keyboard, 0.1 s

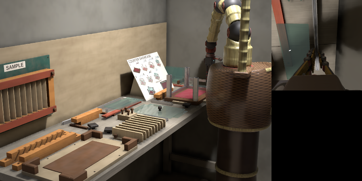R 560 660 2910, 0 100 0, 51 0 86, 13. Base. Camera 1556, 0 25 97, 100 1 0

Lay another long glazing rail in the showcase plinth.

> d2 r16 s5 q2 x13
